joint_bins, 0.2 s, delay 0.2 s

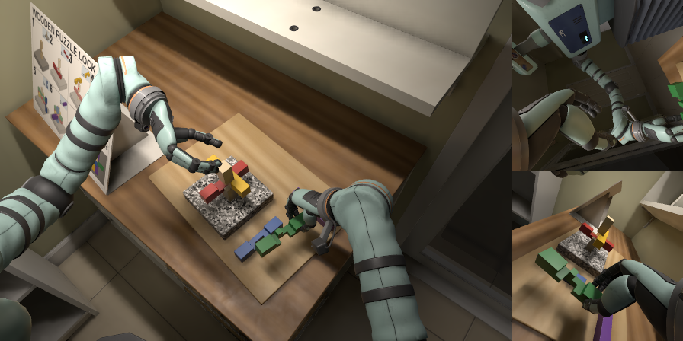R joints 66 22 -43 73 102 -82 -4, 540 36 822, -15 7 -99, 23 97 4, 19, tips 13 21 105, 18 52 106, 3 53 105. L joints 37 40 7 111 145 -98 -74, 465 156 1029, 53 -73 -43, 71 66 -25, 45, tips 13 -11 105, 17 -68 106, 3 -69 105. Torso joints 191. Base. Camera 270 -147 1507, 38 40 -84, 66 -75 -6

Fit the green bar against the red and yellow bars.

127 124 134 116 155 124 144 12 128 128 128 128 128 128 128 128 128 128 128 128 128 128 128 128 144 128 128 128 128 128 128 128 128 128 128 128 128 128
